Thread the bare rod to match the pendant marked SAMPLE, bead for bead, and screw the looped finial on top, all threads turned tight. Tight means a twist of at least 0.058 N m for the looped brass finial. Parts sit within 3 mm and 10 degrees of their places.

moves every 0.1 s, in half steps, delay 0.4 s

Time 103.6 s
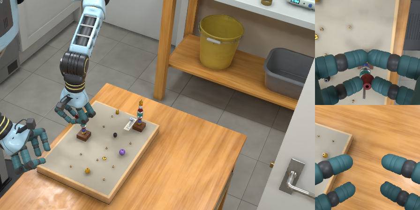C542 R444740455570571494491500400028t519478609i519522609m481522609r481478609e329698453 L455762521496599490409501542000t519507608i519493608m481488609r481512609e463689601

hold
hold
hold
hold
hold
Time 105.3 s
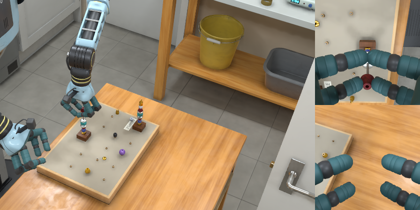C542 R444740455570571494491500400028t519478609i519522609m481522609r481478609e329698453 L458763524495599491409500542000t519507608i519493608m481488609r481512609e464689604

L499504504
L499506503
L498508501
L499508503
hold
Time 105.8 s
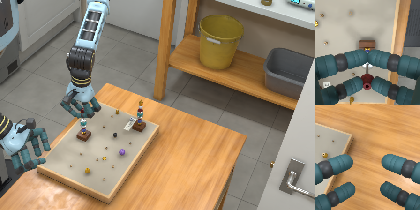C542 R444740456570571494491500400028t519478609i519522609m481522609r481478609e329698453 L458764525495599491409500542000t519507608i519493608m481488609r481512609e464690604

hold
hold
L499516503
L499530504
L499538504
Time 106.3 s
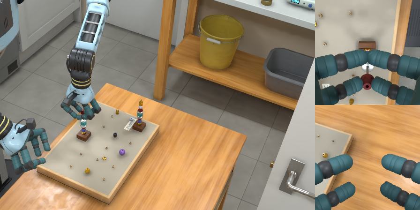C542 R444740455570571494491500400028t519478609i519522609m481522609r481478609e329698453 L458766525495599491409500542000t519507608i519493608m481488609r481512609e464690604

L499534504
hold
L499510504
hold
hold
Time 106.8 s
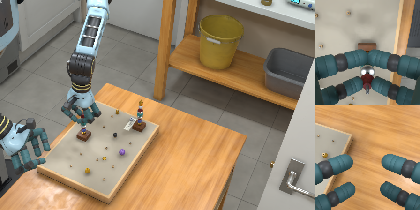C542 R444740455570571494491500400028t519478609i519522609m481522609r481478609e329698453 L458771525495599491409500542000t519507608i519493608m481488609r481512609e464693603

L499498503
hold
Lt500503500i500497500m500500499r500500499
Lt500509501i500492501m500496500r500504500
Lt500512501i500488501m500493500r500507500
Lm500493500r500507500
Lm500496500
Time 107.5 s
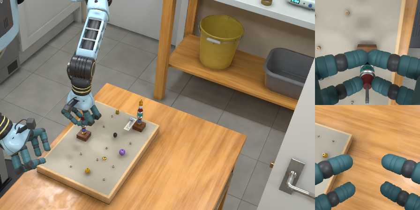C542 R444740455570571494491500400028t519478609i519522609m481522609r481478609e329698453 L458773525495599491409500542000t519507608i519492608m481488609r481512609e464694603

Lt500502500r500502500
hold
L499494503
L499466503
L499432503
